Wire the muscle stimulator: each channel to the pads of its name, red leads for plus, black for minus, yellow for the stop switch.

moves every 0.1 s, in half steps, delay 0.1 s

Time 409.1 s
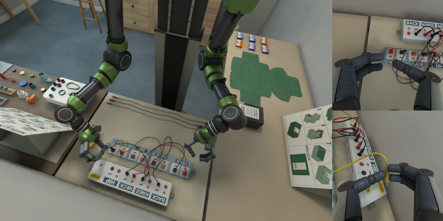C558 R436668288547522415453424455003t500488627i512508630m488509630e447626400 L540663291483582445404500529018t500518630i512483631m488483631e560625402

R498502504501516460500
R497502502501516460500
R497502502501516460500
R497502502499516461500
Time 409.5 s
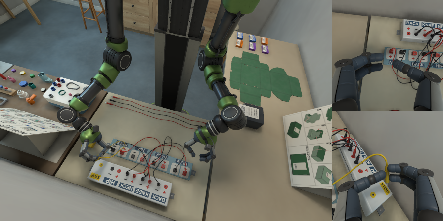C558 R435668288542511410432438461003t500488627i512508630m488509630e446626400 L540663291483582445404500529018t500518630i512483631m488483631e560625402

R497502502499516461500
R497506502501516460500
R496510500503516460500
R494520499506516461500
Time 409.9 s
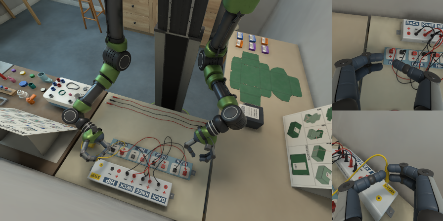C558 R434668288533501406414459469003t500488627i512508630m488509630e446626400 L540663291483582445404500529018t500518630i512483631m488483631e560625402

R493530497509514461500
R493538497511512465500
R495544496513510468500
R496540498513508475500
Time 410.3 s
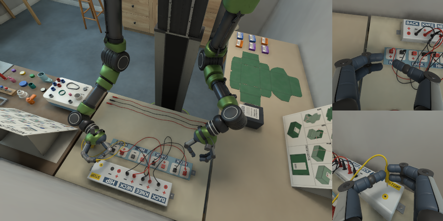C558 R433673287525499403405481476003t500488627i512508630m488509630e444626397 L540663291483582445404500529018t500518630i512483631m488483631e560625402

R499534498511506484500
R501520502
R501508502
R501502502502500499500
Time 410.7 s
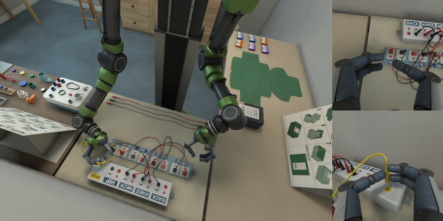C558 R432679287521502402402494479003t500488627i512508630m488509630e442625394 L540663291483582445404500529018t500518630i512483631m488483631e560625402

R501500502
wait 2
R499504506501500502500
R498508508
R499510506
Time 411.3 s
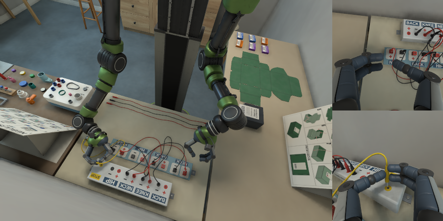C558 R432680287521503402402495479003t500488627i512508630m488509630e442624394 L540664291483582445404500529018t500518630i512483631m488483631e560625402

R500510500499500503500
R501510494
R502510492
R501508494
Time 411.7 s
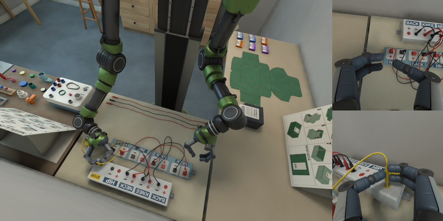C558 R432682287521503402403493479003t500488627i512508630m488509630e441624392 L540663291483582445404500529018t500518630i512483631m488483631e560625402

R500508500
R500510504i500498499
R500508504t500501500m500498499
Rt500500503i500499502m500499502
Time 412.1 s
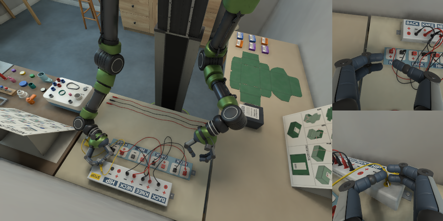C558 R432684286521503402403493479000t500490627i512507629m488507629e440623390 L540664291483582445404500529018t500518630i512483631m488483631e560625402

R501502502t500501503i500497502m500497502
Rt500502502
Rt500504501i500498500
Rt500504498i500496498m500496498
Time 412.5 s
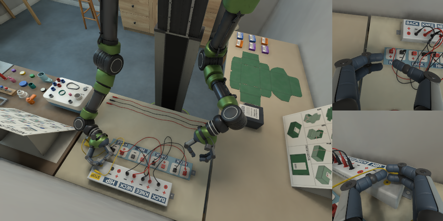C558 R432685287521503402403493479000t500491629i512505631m488505631e439623389 L540663291483582445404500529018t500518630i512483631m488483631e560625402

Rt500512491i500490493m500490493
Rt500518484i500485489m500485489
hold
R501492502497500502500t500510493i500491495m500491495
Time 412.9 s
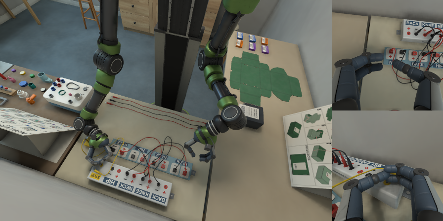C558 R432685287521503402403493479000t500497626i512501628m488501628e439623389 L540663291483582445404500529018t500518630i512483631m488483631e560625402

R502482503494500506500t500503499i500497499m500497499
R503468505490498514500t500499501i500500501m500500501
R503454508483496522500t500496503i500503502m500503502
R504452507481492531500t500495503i500504502m500504502
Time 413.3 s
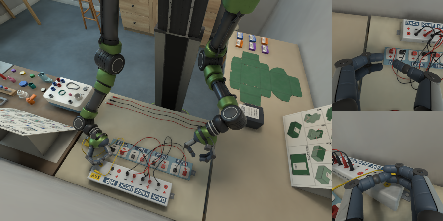C558 R432682287521502402403489479000t500498625i512500629m488501629e441624392 L540664291483582445404500529018t500518630i512483631m488483631e560625402

R505460504485490536500t500496502
R506472501487488539500
R506482501490486541500
R506486501492486543500
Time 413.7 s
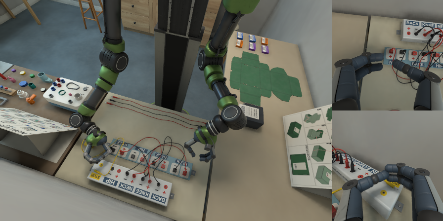C558 R433675287527497404408469475000t500494627i512504630m488504630e444625396 L540663291483582445404500529018t500518630i512483631m488483631e560625402

R506488499492486543500t500503498i500498498m500497498
R506488499493486542500t500509494i500493495m500492495
R507488500492484540500t500514489i500489492m500488492
R507490500492484540500t500510493i500491495m500491495
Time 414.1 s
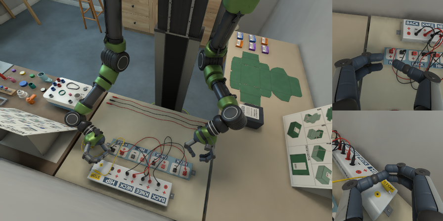C558 R434674287535501406422445470000t500495626i512503629m488503629e445626398 L540663291483582445404500529018t500518630i512483631m488483631e560625402

R507490500492484540500t500505498i500496498m500496498
R507490500495484541500t500500501i500499500m500499500
R507488500495484541500t500496503i500502502m500503502
R507488500494484539500t500496502i500503501m500503501
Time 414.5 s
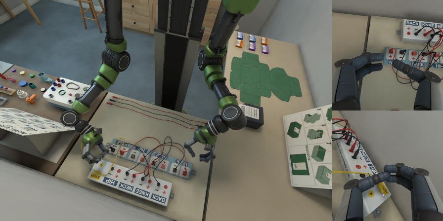C558 R435672287543506410440427466000t500497626i512502629m488502629e446626398 L540663291483582445404500529018t500518630i512483631m488483631e560625402

R506488499492484540500i500502501
R506490499492484540500
R506490499492484540500
R507490500494484539500t500502499i500498499m500497499
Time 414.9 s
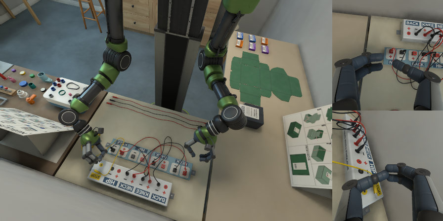C558 R436671287549513414460416464000t500494627i512504630m488504630e447626399 L540663291483582445404500529018t500518630i512483631m488483631e560625402

R507490500494484539500t500508494i500493495m500492495
R506492499497484540500t500513490i500489493m500488493
R505494497497484540500t500510492i500491494m500491494
R502496496497482540500t500505498i500496498m500496498
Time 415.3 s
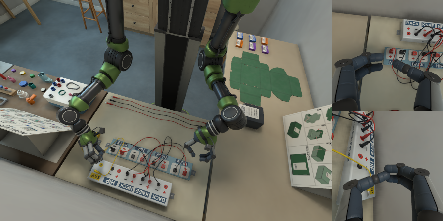C558 R438669286553524419488407465000t500497625i512502629m488501629e448626400 L540663291483582445404500529018t500518630i512483631m488483631e560625402

R501498494497482540500t500500501i500499500m500499500
R500500496499486532500t500496503i500503502m500503502
R501500497500492519500t500496502m500503501
Ri500502501
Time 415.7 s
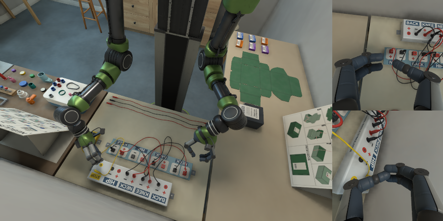C558 R438669286554534423511407466000t500496626i512502629m488502630e448626399 L540663291483582445404500529018t500518630i512483631m488483631e560625402

R501498502
hold
Rt500503499i500498499m500497499
R500498500498496508500t500509494i500493495m500493495
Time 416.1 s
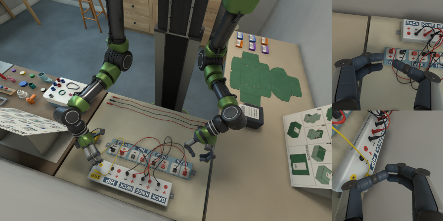C558 R438670285554537425516407466000t500493627i512504631m488504630e448626399 L540663291483582445404500529018t500518630i512483631m488483631e560625402

R501500497499490522500t500513490i500489492m500489492
R500500496500484533500t500510493i500491494m500491494
R501500494500482538500t500504498i500496498m500495498
R501500494498482539500t500500501i500499500m500499500
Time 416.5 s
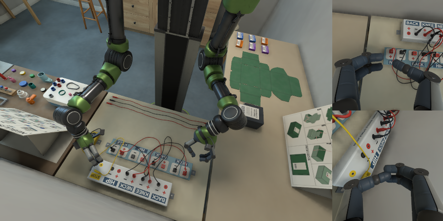C558 R438670285554544428530410468000t500498624i512501628m488501628e449626398 L540663291483582445404500529018t500518630i512483631m488483631e560625402

R501500494499482540500t500496503i500502502m500502502
R501498494501480539500t500496502i500503501m500503501
R501500494502480541500i500502501m500502501
R500500493502480541500t500498501
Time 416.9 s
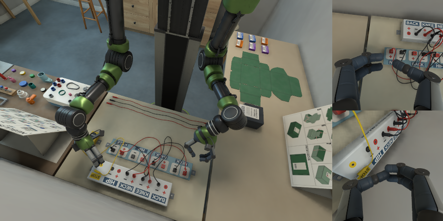C558 R438670284550556434554420472000t500495626i512504630m488504630e449626397 L540663291483582445404500529018t500518630i512483631m488483631e560625402

R501500494502480541500
R500500493504480540500t500502499i500497499m500497499
R501500494504480540500t500508494i500493495m500493495
R501500494506478539500t500513490i500489492m500489492
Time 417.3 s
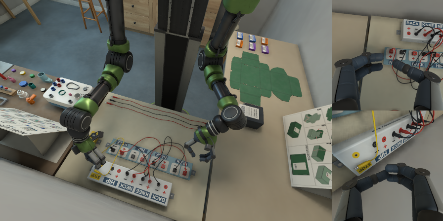C558 R438671282542569441574437479000t500494627i512503630m488503630e450626395 L540664291483582445404500529018t500518630i512483631m488483631e560625402

R500500496507480541500t500510493i500491494m500492494
R499502491508480540500t500504498i500496498m500496498
R498506489508480540500t500500501i500499500m500499500
R498510485512480538500t500496503i500503502m500503502
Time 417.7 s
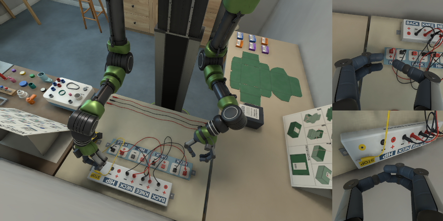C558 R437672281531580449589457487000t500497624i512501629m488501628e451625392 L540663291483582445404500529018t500518630i512483631m488483631e560625402

R496516482513480536500t500496503m500503502
R494520475517482534500
R491526475520482535500
R493524474520482535500
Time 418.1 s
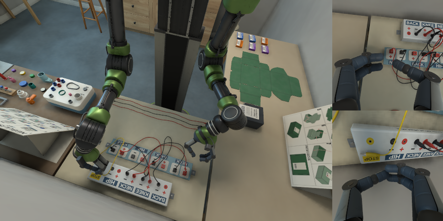C558 R436675278520588458597475494000t500494627i512504630m488504631e452624387 L540663291483582445404500529018t500518630i512483631m488483631e560625402

R494522475520482532500t500502499i500498499m500497499
R494518480517486527500t500508494i500493496m500492495
R496514486514490519500t500513490i500489493m500488492
R497508492508494514500t500508494i500493495m500493495
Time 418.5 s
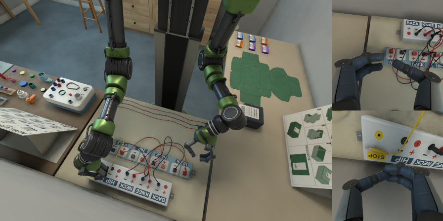C558 R435679274506595470600494503000t500495626i512503630m488503630e454620377 L540664291483582445404500529018t500518630i512483631m488483631e560625402

R498502497504496507500t500503498i500497498m500497498
Rt500498502i500501501m500501501
Rt500496503i500503502m500503502
hold
hold
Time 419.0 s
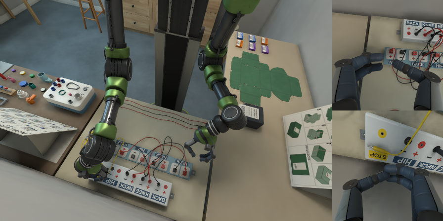C558 R434680273501597474600500506000t500496626i512502630m488502630e454619374 L540664291483582445404500529018t500518630i512483631m488483631e560625403

R496512498t500498501i500502500m500502500
R489530490t500496501i500504500m500504500
R488546489500496500500t500494502i500507501m500507501
R492552491500488500500t500494502
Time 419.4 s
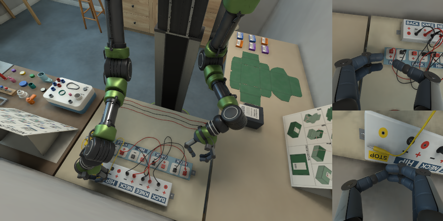C558 R433683272501597474600500506000t500492627i512506630m488506631e454619373 L540663291483582445404500529018t500518630i512483631m488483631e560625403

R500542507500482500500m500504500
R509524525500478500500t500499501i500502500
R515508543500482500500
R516500552i500500499
